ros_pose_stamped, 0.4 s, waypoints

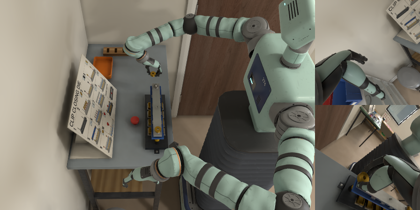R 442 -314 172, -1 -2 -100, -98 18 1, 21, tips 14 20 104, 21 54 105, 6 54 105. L 498 321 324, 0 0 -100, -100 0 0, 81, tips 13 10 103, 18 -89 104, 3 -90 105. Base. Camera 504 681 1195, -6 -61 -79, -100 3 5
right_pose: {position: {x: 0.4418, y: -0.3140, z: 0.1718}, orientation: {x: 0.641, y: -0.767, z: 0.003, w: 0.012}}
right_gripper: {position: 0.0212}
right_thumb: {thumb_x: 0.0139, thumb_y: 0.0203, thumb_z: 0.1044}
right_index: {index_x: 0.0209, index_y: 0.0543, index_z: 0.1055}
right_middle: {middle_x: 0.0058, middle_y: 0.0538, middle_z: 0.1047}
left_pose: {position: {x: 0.4983, y: 0.3211, z: 0.3235}, orientation: {x: 0.707, y: -0.707, z: -0.001, w: 0.001}}
left_gripper: {position: 0.0806}
left_thumb: {thumb_x: 0.0127, thumb_y: 0.0103, thumb_z: 0.1033}
left_index: {index_x: 0.0178, index_y: -0.0890, index_z: 0.1043}
left_middle: {middle_x: 0.0034, middle_y: -0.0895, middle_z: 0.1052}
base: {forward: 0.0000, left: 0.0000, turn_left: 0.000}

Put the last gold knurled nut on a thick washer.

right_pose: {position: {x: 0.4274, y: -0.2776, z: 0.1572}, orientation: {x: 0.707, y: -0.707, z: -0.002, w: 0.005}}
right_gripper: {position: 0.0062}
right_thumb: {thumb_x: 0.0166, thumb_y: 0.0404, thumb_z: 0.0983}
right_index: {index_x: 0.0186, index_y: 0.0424, index_z: 0.1015}
right_middle: {middle_x: 0.0051, middle_y: 0.0463, middle_z: 0.1019}
left_pose: {position: {x: 0.4982, y: 0.3213, z: 0.3232}, orientation: {x: 0.707, y: -0.707, z: -0.001, w: 0.000}}
base: {forward: 0.0000, left: 0.0002, turn_left: 0.000}
